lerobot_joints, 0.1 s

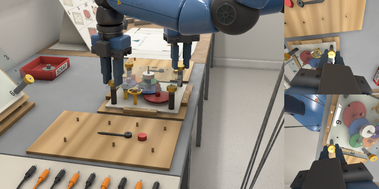R joints -22 -10 113 0 -103 -94, 353 -107 85, 0 0 -100, 90 44 0, 25. L joints -21 18 81 0 -98 94, 514 51 85, 0 0 -100, 96 -29 0, 25. Torso joints 831. Base. Camera 231 913 440, 21 -89 -40, -97 -22 -1
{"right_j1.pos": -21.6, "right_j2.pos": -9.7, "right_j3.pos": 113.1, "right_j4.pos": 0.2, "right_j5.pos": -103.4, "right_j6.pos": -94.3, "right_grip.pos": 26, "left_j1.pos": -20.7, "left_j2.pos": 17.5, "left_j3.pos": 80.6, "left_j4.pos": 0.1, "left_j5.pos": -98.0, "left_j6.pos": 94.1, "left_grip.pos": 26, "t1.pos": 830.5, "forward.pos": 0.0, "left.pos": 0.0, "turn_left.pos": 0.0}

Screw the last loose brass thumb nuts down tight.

{"right_j1.pos": -21.6, "right_j2.pos": -9.7, "right_j3.pos": 113.0, "right_j4.pos": 0.2, "right_j5.pos": -103.2, "right_j6.pos": -66.8, "right_grip.pos": 0, "left_j1.pos": -20.9, "left_j2.pos": 17.5, "left_j3.pos": 80.6, "left_j4.pos": -0.3, "left_j5.pos": -97.9, "left_j6.pos": 66.7, "left_grip.pos": 0, "t1.pos": 830.5, "forward.pos": 0.1, "left.pos": 0.0, "turn_left.pos": 0.0}
